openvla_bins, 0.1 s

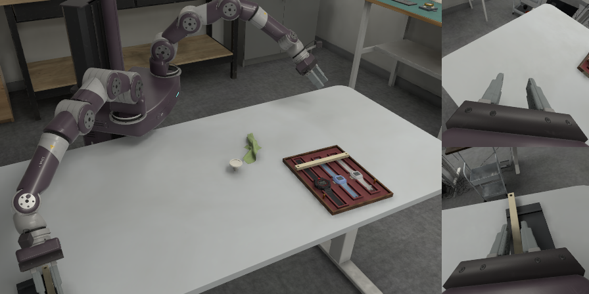R -391 343 987, 34 93 -16, -88 26 -39, 26. L 414 -265 1752, 64 76 11, -45 49 -75, 50. Base. Camera 869, 1 -83 -56

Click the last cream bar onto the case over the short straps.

128 128 128 128 128 128 0 128 128 128 128 128 128 135 128 128 128
